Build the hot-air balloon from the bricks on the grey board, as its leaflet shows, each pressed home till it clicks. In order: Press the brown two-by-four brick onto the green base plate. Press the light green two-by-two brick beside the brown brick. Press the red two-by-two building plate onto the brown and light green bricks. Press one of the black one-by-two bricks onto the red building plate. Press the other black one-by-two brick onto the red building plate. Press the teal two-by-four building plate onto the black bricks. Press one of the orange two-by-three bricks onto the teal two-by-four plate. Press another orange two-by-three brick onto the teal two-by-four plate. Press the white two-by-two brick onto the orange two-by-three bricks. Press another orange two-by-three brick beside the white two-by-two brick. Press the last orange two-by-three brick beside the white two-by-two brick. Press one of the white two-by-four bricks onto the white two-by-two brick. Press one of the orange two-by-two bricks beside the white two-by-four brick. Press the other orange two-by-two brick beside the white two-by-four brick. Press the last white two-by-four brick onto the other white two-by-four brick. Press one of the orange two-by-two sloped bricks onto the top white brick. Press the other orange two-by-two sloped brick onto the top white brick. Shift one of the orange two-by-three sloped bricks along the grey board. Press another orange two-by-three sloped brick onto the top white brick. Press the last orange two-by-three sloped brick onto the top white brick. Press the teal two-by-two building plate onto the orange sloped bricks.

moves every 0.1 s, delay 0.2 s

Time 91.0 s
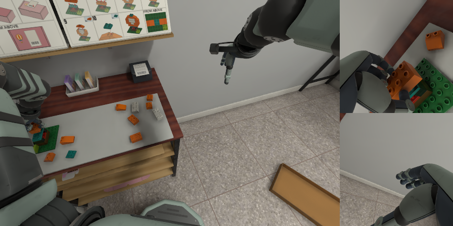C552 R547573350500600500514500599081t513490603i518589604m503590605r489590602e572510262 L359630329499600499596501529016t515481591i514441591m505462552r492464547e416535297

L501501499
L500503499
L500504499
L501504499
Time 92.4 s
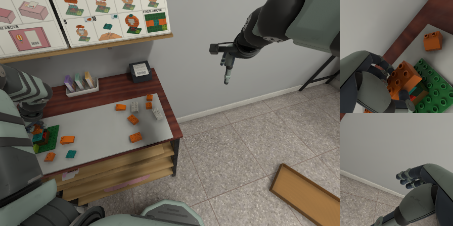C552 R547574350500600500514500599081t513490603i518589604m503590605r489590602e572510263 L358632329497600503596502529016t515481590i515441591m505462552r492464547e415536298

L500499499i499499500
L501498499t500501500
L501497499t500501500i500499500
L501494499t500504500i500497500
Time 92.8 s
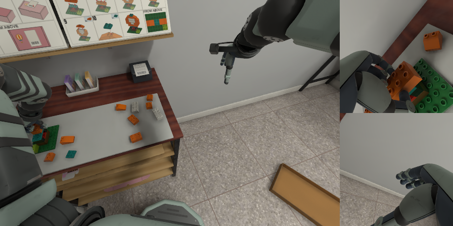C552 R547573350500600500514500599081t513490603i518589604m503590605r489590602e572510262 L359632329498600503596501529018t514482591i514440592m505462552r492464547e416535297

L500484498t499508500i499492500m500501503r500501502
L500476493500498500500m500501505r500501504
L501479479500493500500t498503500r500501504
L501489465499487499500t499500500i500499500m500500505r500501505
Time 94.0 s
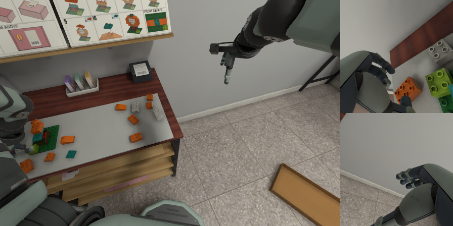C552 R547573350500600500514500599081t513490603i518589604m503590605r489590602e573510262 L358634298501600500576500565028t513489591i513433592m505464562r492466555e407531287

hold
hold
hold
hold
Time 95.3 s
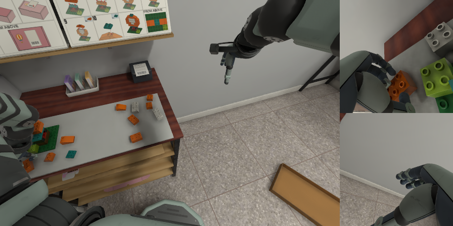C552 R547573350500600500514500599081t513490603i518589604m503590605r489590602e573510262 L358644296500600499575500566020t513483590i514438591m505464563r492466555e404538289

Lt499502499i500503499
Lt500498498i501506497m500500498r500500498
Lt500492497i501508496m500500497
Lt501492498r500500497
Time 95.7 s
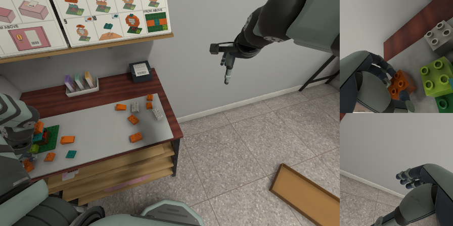C552 R547573350500600500514500599081t513490603i518589604m503590605r489590602e573510262 L358644296500600500575500566018t513483591i514441592m505464562r492466555e404538290

Lt501490497i502510497m500500497
L501498500501501500500t501489497i502511496m500500497r500500498
L501489502t501488496i502513495r500500498
L502479504500503500500t501487496i502514495m500500497r500500498
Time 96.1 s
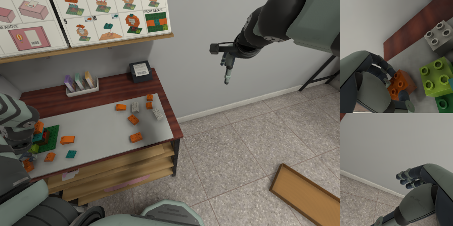C552 R547573350500600500514500599081t513490603i518589604m503590605r489590602e573510262 L358644296500600500576500565016t514481590i514442591m505463559r492466552e404537289

L503470512500506501500r500500498
L504466520500510501500m500500497r500500498
L506467527500513500500
L507472531500515499500t501486495m500499498r500499498
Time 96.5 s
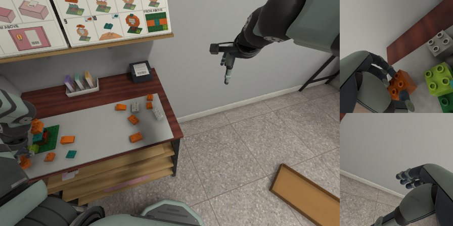C552 R547573350500600500514500599081t513490603i518589604m503590605r489590602e573510262 L358635300499600500580500560016t514481591i514442592m505463556r492466550e409530288

L507481536500517500500
L506491537500518500500
L505503527500514500500
L503511515500508500500m500500499r500499499
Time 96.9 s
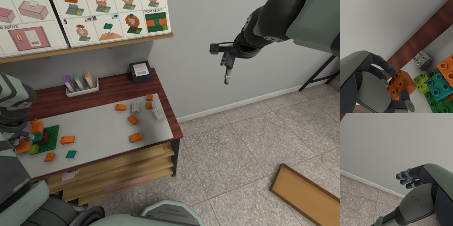C552 R547573350500600500514500599081t513490603i518589604m503590605r489590602e572510262 L361625315500600500592500540016t514481591i514442592m505462553r492465548e415526290

L501509505
L501503500
L502499498501500500500
hold
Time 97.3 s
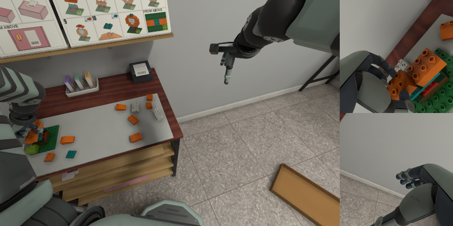C552 R547573350501600500514500599081t513490603i518589604m503590605r489590602e572510262 L362628321500600500595500530016t514481591i514442592m505462553r492464547e416529292

hold
L500499499
hold
hold
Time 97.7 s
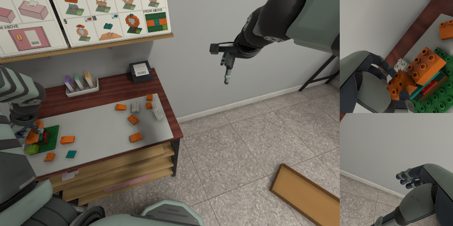C552 R547573350500600500514500599081t513490603i518589604m503590605r489590602e572510262 L362628321500600500595500530016t514481591i514442592m505462552r492464547e416529292

L500500499
L499502500499500499500
L499503501
L499502501
L500501500500501500500
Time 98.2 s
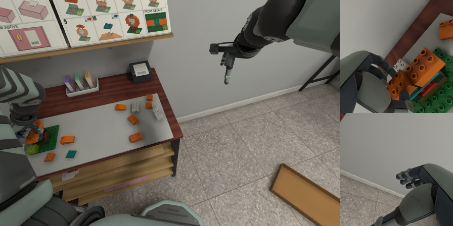C552 R547573350500600500514500599081t513490603i518589604m503590605r489590602e572510262 L361629321501600499595499530016t514481591i514442592m505462552r492464547e415530293

L501501499
L501503499
L501504499
L501504499
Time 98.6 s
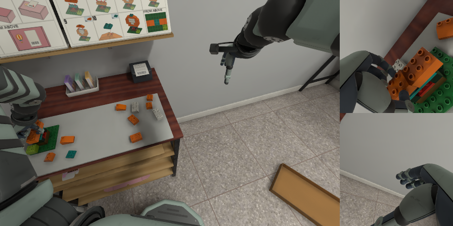C552 R547573350500600500514500599081t513490603i518589604m503590605r489590602e572510262 L361630321501600499596499530016t514481591i514442592m505462552r492464547e415531293

L501506498
L500507498
L500508499
L501508498
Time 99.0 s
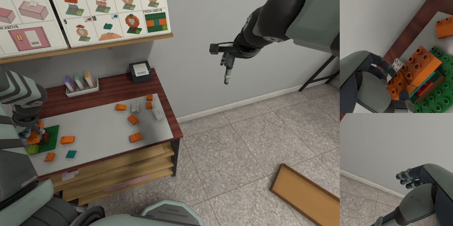C552 R547573350500600500514500599081t513490603i518589604m503590605r489590602e572510262 L361631321500600500595500530016t514481591i514442592m505462552r492464547e414531294

L501510498
hold
hold
hold
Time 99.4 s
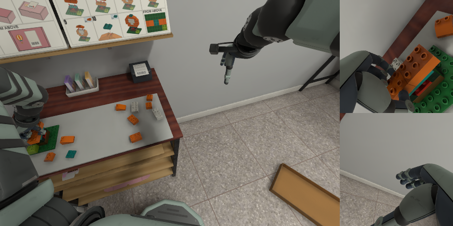C552 R547574350500600500514500599081t513490603i518589604m503590605r489590602e572510263 L361632322500600500596500530016t514481590i514442592m505462552r492464547e414532294

L500502499t501490497i502511496
L500499499t500497499i500504499
Lt500501500i499500500
L500498499i500499500
L501497499t500501500i500499500
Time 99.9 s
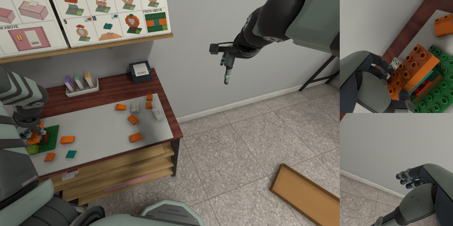C552 R547573350500600500514500599081t513490603i518589604m503590605r489590602e572510262 L361632321501600499595499530016t514481591i514442592m505462552r492464547e414532294

L501494499t500501500i500499500
L500486498t500504500i500497500
L498477497500499500500t498506500i499494499m500501503r500501502
L491470495501497499500t499505500m500500505r500502505
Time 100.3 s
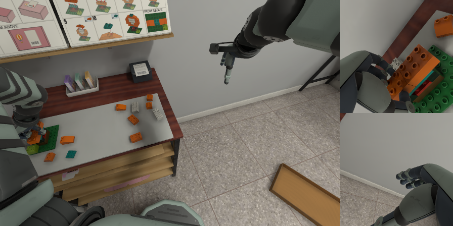C552 R547573350500600500514500599081t513490603i518589604m503590605r489590602e573510262 L361631321501600499596499530019t514483591i514440592m505462552r492464547e415530293

L483471492501496497500t500501500i500497500m500500506r500502505
L475490487501494496500m500500505r500501505
L470512485502493495500m500500505r500500504
L469526486502493496500
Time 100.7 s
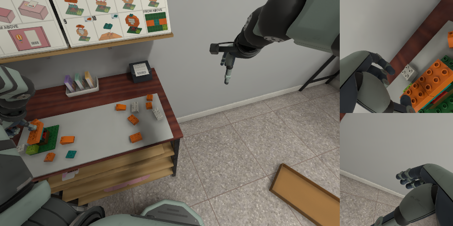C552 R547573350500600500514500599081t513490603i518589604m503590605r489590602e572510262 L356620319504600500594496534026t513488591i513434591m505463558r492466551e412526288

L473530488502494497500r500500502
L483527491502496498500m500500501
L493520494501498499500
L499510497
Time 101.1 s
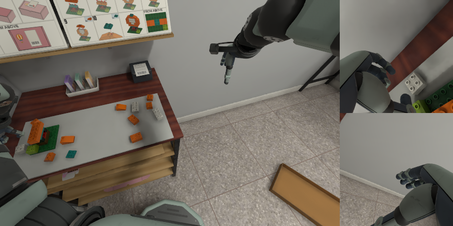C552 R547573350501600500514500599081t513490603i518589604m503590605r489590602e573510262 L344631314510599503590490542025t514487591i514434592m505463562r492466555e403536287

hold
hold
hold
hold
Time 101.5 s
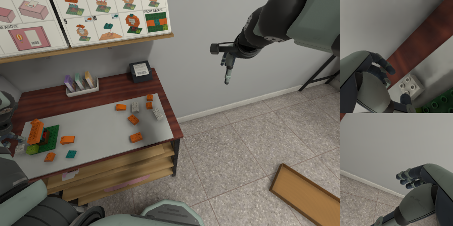C552 R547573350500600500514500599081t513490603i518589604m503590605r489590602e573510262 L343635313510599504590489543025t513487591i514434592m505463562r492466555e402538288

L500505499501500500500
L500512499
L500516498
L501516499t500499500i500502500
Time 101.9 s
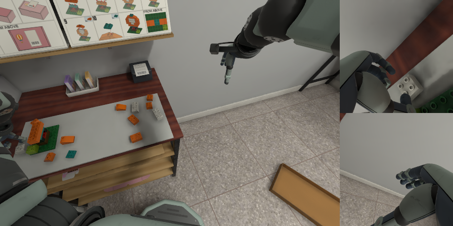C552 R547573350500600500514500599081t513490603i518589604m503590605r489590602e573510262 L342638313510599505590489543025t513487591i514434592m505463562r492466555e401540288

L501513499t500495500i500505500
L501509499501500501500t501492500i500505500
L501504499t501491500i500505500
Lt500497500i500505500
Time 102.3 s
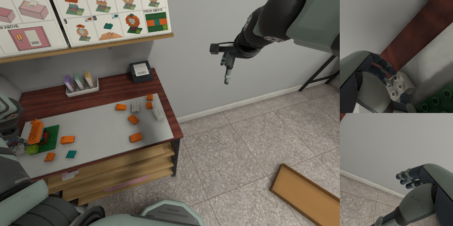C552 R547573350500600500514500599081t513490603i518589604m503590605r489590602e573510262 L342644313510599505590489543019t514483591i514438592m505463562r492466555e400544289

Lt499504499i500502499
Lt500500499i501505498m500500499r500500499
Lt500495497i501508496m500500497r500500497
Lt501492498i501508497
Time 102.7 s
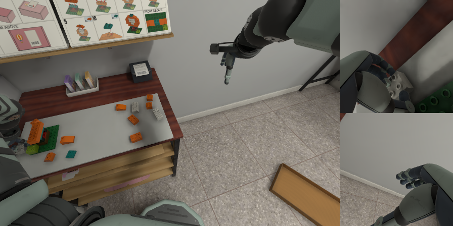C552 R547573350500600500514500599081t513490603i518589604m503590605r489590602e573510262 L342644313509599505590489543018t513483591i514441591m505463562r492466555e400544290

Lt501490497i502510497m500500497
Lm500500497r500500498
L501497499t501489497i502512496r500500498
L501487499t501488497i502513495m500500497r500500498
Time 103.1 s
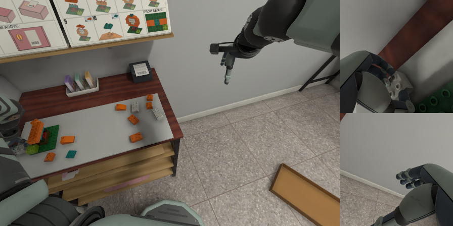C552 R547573350500600500514500599081t513490603i518589604m503590605r489590602e573510262 L342644313509599505590489543016t514481590i514441592m505463558r492466552e400544290

L503476500499501500500t501487496i502514494r500500498
L508465504499502500500m500500498r500500498
L513460507500503500500m500500498r500500498
L519460512500504500500
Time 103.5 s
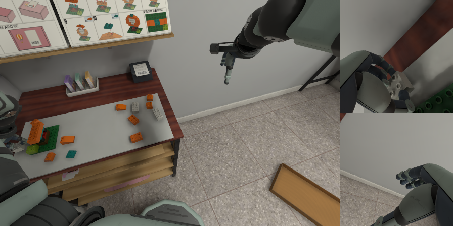C552 R547573350501600500514500599081t513490603i518589604m503590605r489590602e573510262 L344636314509599504590490542016t514481590i514441592m505463555r492466550e402538288

L523464516500504500500
L529474521500506500500m500499499r500499499
L531486522500507500500
L525500517500505500500
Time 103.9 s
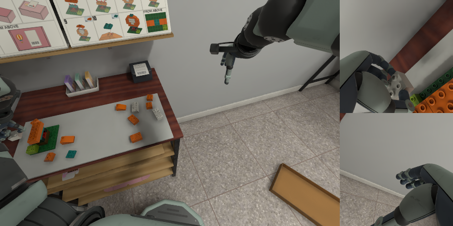C552 R547573350500600500514500599081t513490603i518589604m503590605r489590602e572510262 L353621321510599504593490536016t514481590i514441592m505463554r492466548e410528287

L514510509500503499500
L506509503r500499499
hold
hold
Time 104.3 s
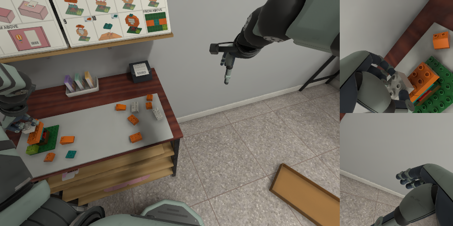C552 R547573350500600500514500599081t513490603i518589604m503590605r489590602e572510262 L360623326511599503595489530016t514481590i514441592m505462553r492465547e413528289

hold
hold
hold
hold
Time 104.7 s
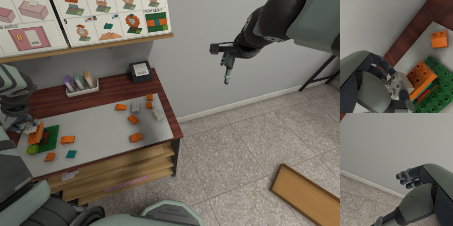C552 R547573350500600500514500599081t513490603i518589604m503590605r489590602e572510262 L360623326511599503595489530016t514481590i514441592m505462553r492464547e413528290

hold
L500501498500500501500
L500503498499500502500
L500503499499500503500
L500502499
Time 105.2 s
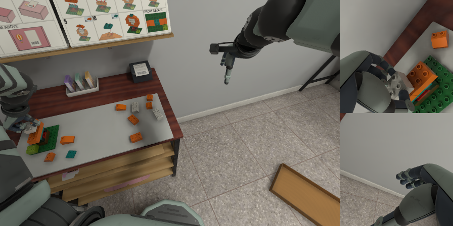C552 R547573350500600500514500599081t513490603i518589604m503590605r489590602e572510262 L360624326509600503595490531016t514481591i514441592m505462553r492464547e413529290

L501502498500499501500
L501502498
L501503499
L501503499
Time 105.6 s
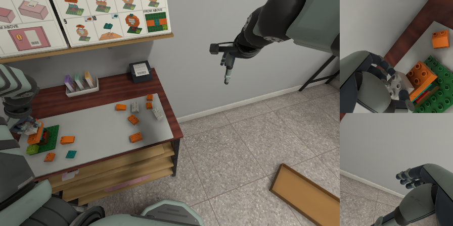C552 R547573350500600500514500599081t513490603i518589604m503590605r489590602e572510262 L360625326507600502595492532016t514481591i514441592m505462553r492464547e414530291

L501505499
L501506499
L501507498
L501508498
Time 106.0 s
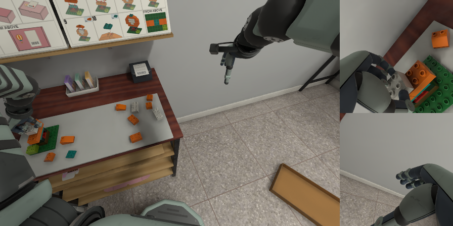C552 R547573350500600500514500599081t513490603i518589604m503590605r489590602e572510262 L359626326507600503595493532016t514481590i514441592m505462553r492464547e413531292

L501508498
L501509498
hold
hold
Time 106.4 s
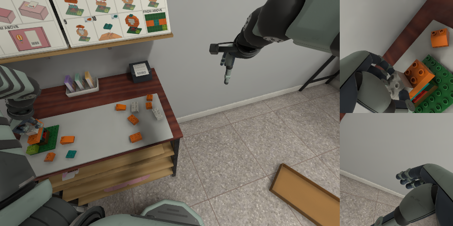C552 R547573350500600500514500599081t513490603i518589604m503590605r489590602e572510263 L359627327506600503595493531017t514481590i514441591m505462553r492464547e413531293

hold
L500503498t500494499i501508498
L500500498t500499500i500501500
L500499499t500501500i500499500
hold
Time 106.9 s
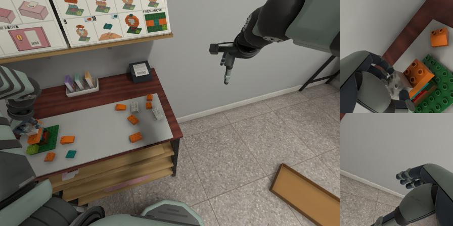C552 R547574350500600500514500599081t513490603i518589604m503590605r489590602e572510262 L359627326507600503595492531017t514481591i514441591m505462553r492464547e413531292

L500498498t500502500i500499500
L500494498i500499500
L502483499500501500500t499506500i499494500
L507473499500503501500t499508500i499493500m500501504r500501504
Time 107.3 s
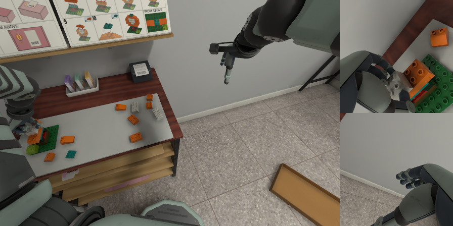C552 R547573350500600500514500599081t513490603i518589604m503590605r489590602e572510262 L359627326507600502595492532020t514483591i514440591m505462553r492464547e413530292

L521471499500508501500t498506500m500502506r500502506
L536476499500514500500t499502500m500501506r500501507
L547489500500518500500m500500505
L551502500500520501500m500500504r500500503
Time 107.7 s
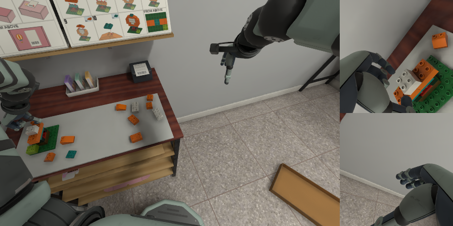C552 R547573350500600500514500599081t513490603i518589604m503590605r489590602e573510262 L367616326507600502598493520029t513490591i513433591m505464558r492466552e419521286

L552509500500521501500
L553511500500521501500
L553510499500521500500
L552510498500521500500
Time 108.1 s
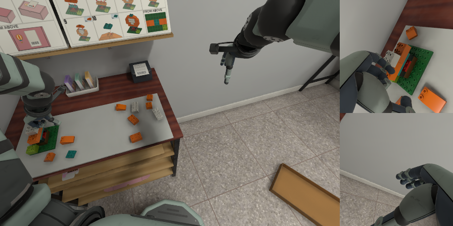C552 R547573350500600500514500599081t513490603i518589604m503590605r489590602e572510262 L389619326505600500599495490028t513489591i513433591m505464562r492466555e428515284

L553510499500521501500
L553511499500521501500
L552510500500521500500
L552510499500521500500
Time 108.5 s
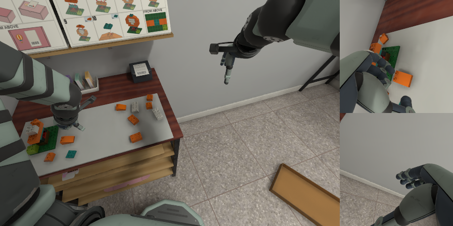C552 R547573350500600500514500599081t513490603i518589604m503590605r489590602e572510262 L411624326503600498592496460028t513489591i513433591m505464562r492466555e438514286

L552511499501521500500
L552511499501521500500
L552510499501521500500
L552510499501521500500
